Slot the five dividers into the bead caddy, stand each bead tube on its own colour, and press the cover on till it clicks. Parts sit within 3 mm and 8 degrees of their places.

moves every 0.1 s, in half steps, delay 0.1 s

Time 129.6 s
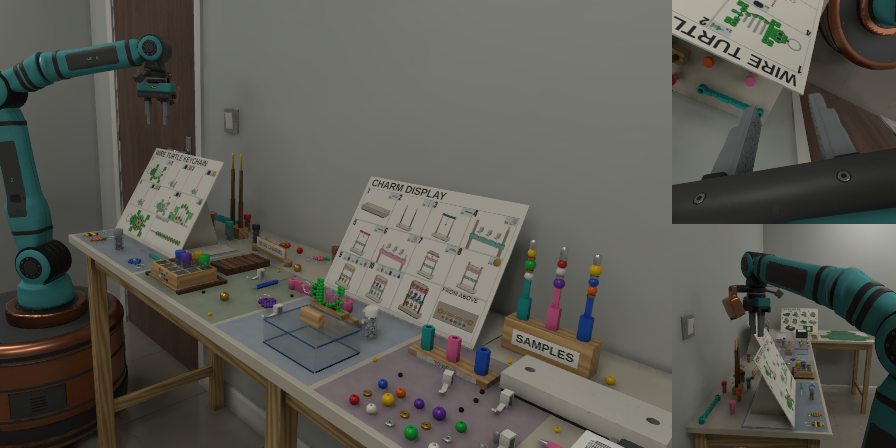C513 R358517660500600500401500516044

B524556433
B522552438
B519548443
B517543449
B515537456
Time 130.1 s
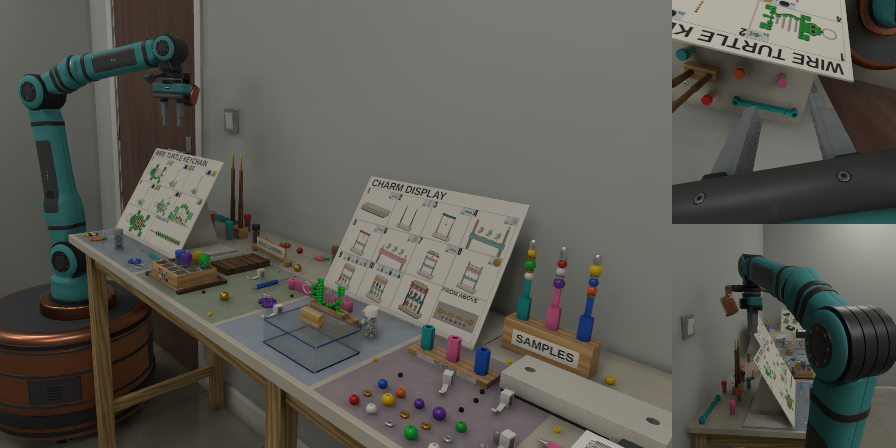C513 R371517654500600500407500536044

B513531463
B510526469
B507520476
B505514484
B503507492
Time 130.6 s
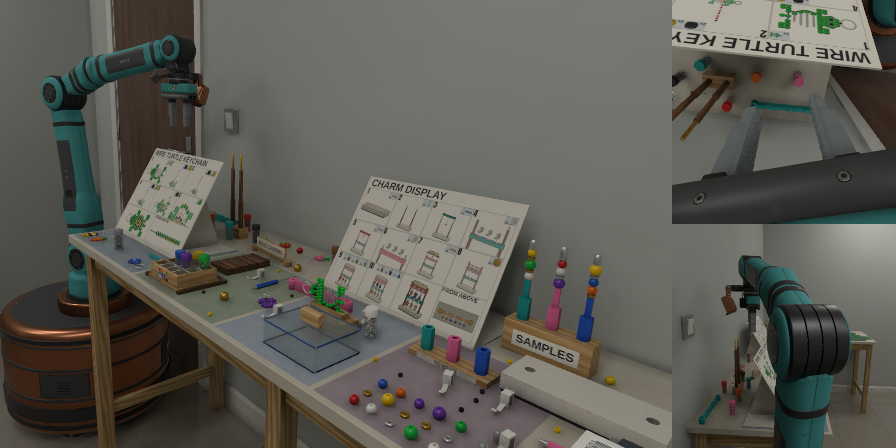C513 R376517651500600500411500545044

hold
hold
hold
hold
R500500502
R504510504500494500500
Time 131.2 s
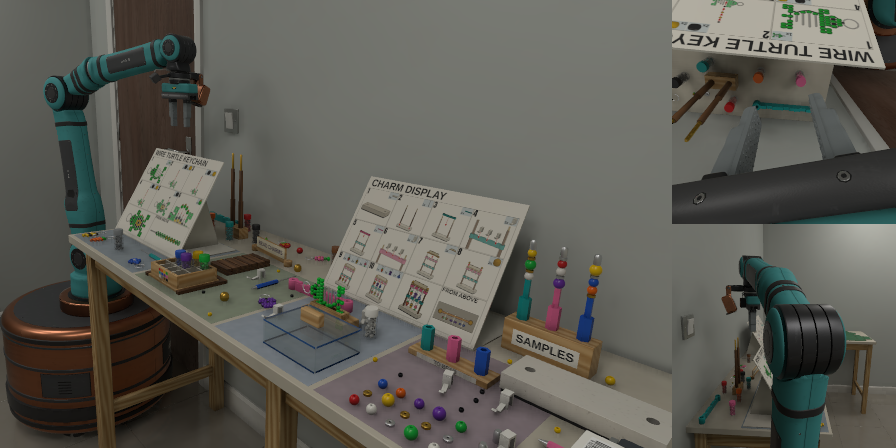C513 R376517651500600500411500546044

R513528507500488500500
R529558512500474500500
R547588520500462500500
R560618525500452502500
R568636526500444502500
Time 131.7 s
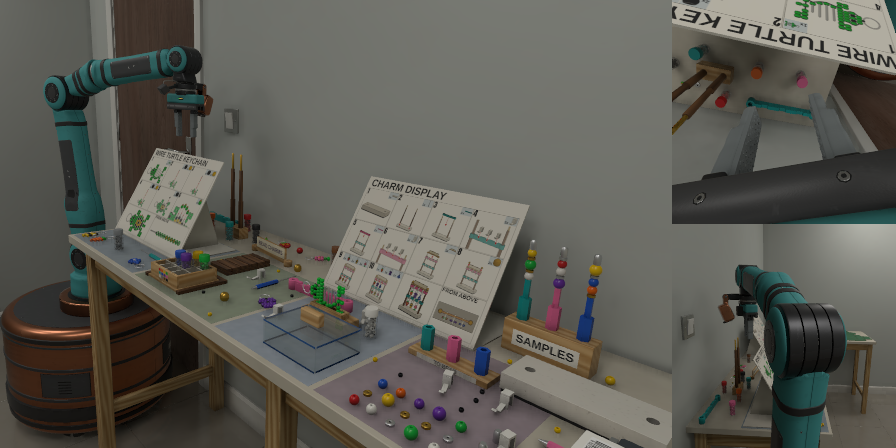C513 R383530653500600500404500528044

R568646524500440502500
R564650521498440500500
R557654515498442500500
R548654506500446498500
R534644497502452498500
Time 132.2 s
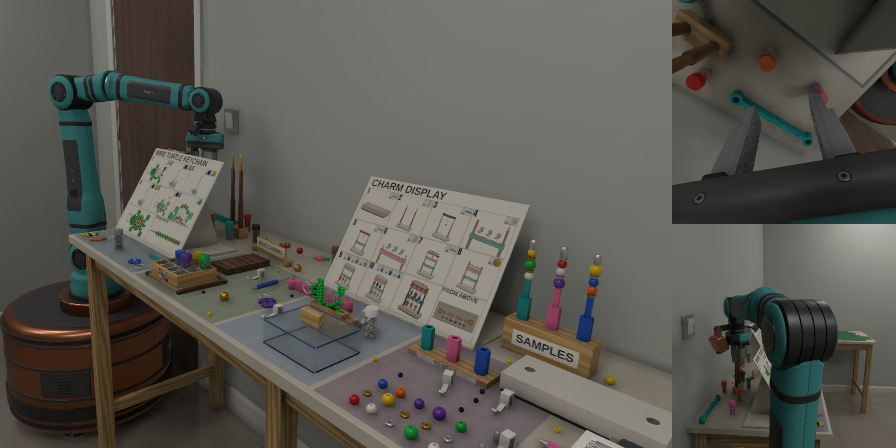C513 R396561657499600499401498487044

R523628490502462498500
R511596489502472498500
R505568490502482498500
R500536494
R498514496500496498500
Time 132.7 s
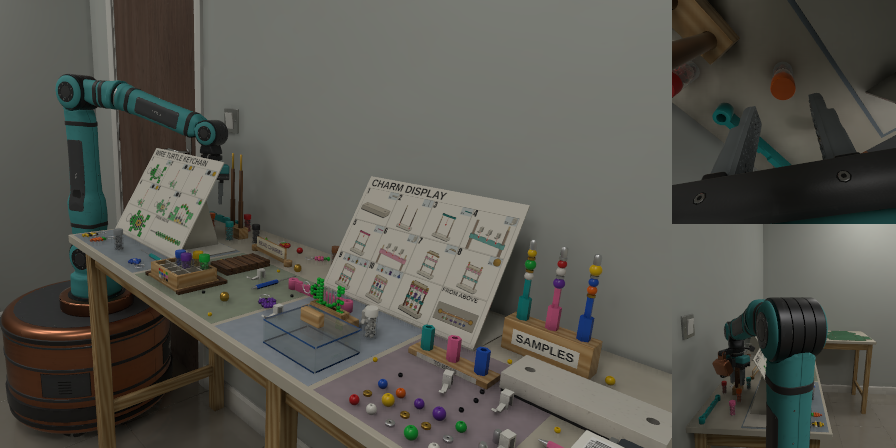C513 R400581655499600500405500467044

R498502500
hold
hold
hold
R498508500
R498518500
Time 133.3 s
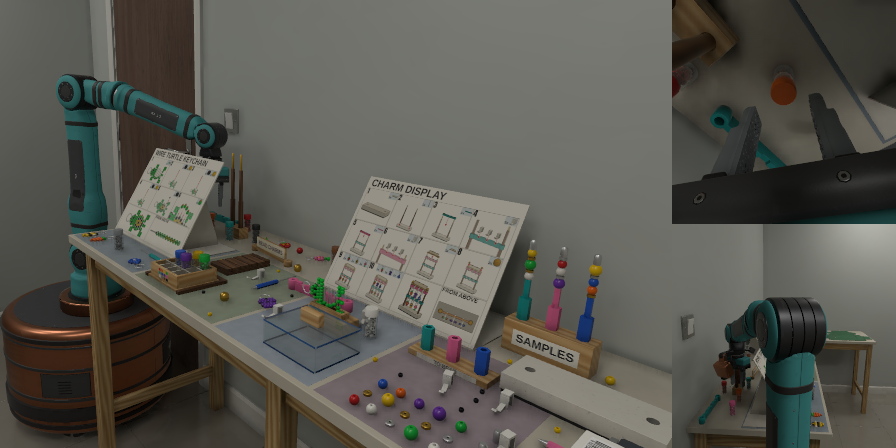C513 R400582655500600500406500467044

R498534498
R498544500
R498542500
R498534500
R498520500
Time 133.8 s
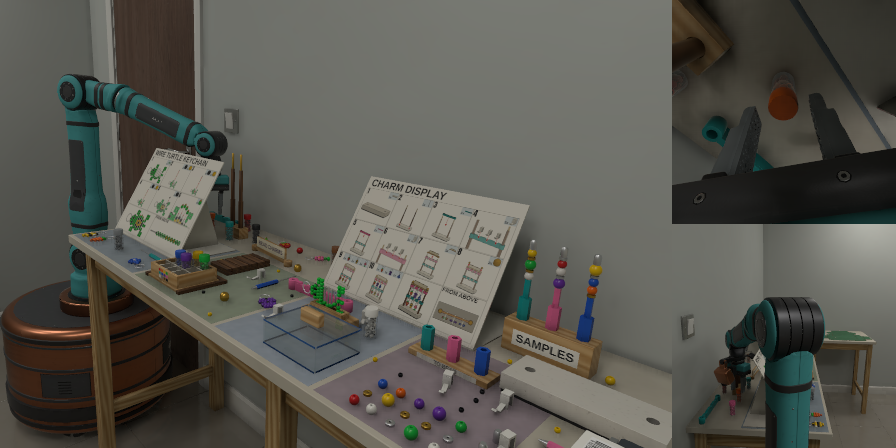C513 R400590655500600500406500467044

hold
hold
R498498502500500500460
R498498500500500500460
R498498500500500500460
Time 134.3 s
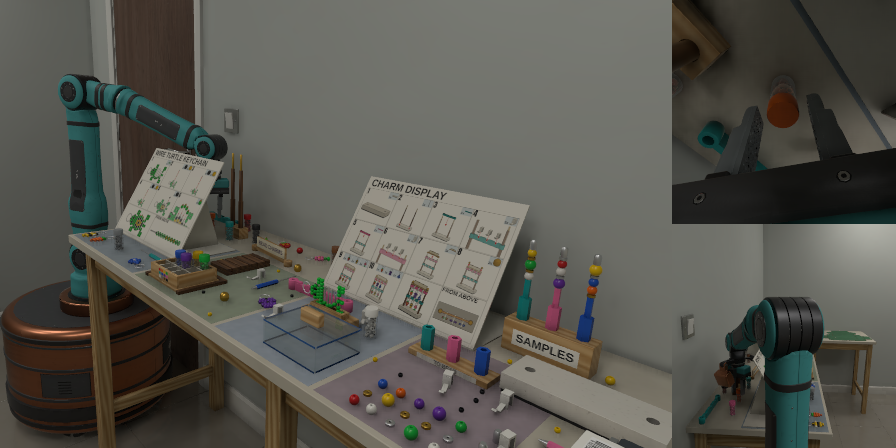C513 R400591655500600500406500467025

R498498500
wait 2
R498484500
R498466500
R498442500
R498424502
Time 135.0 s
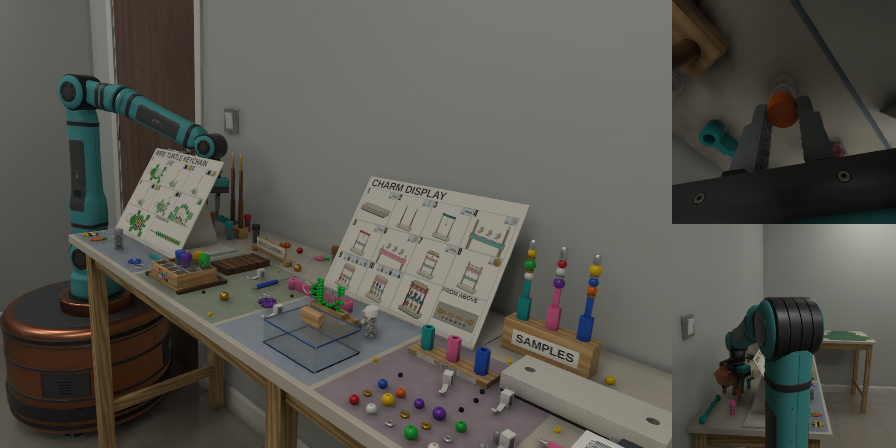C513 R400588654500600500406500467024

R500408500
R502394498498498500500
R503374490
R506358480498496500500
R509352465
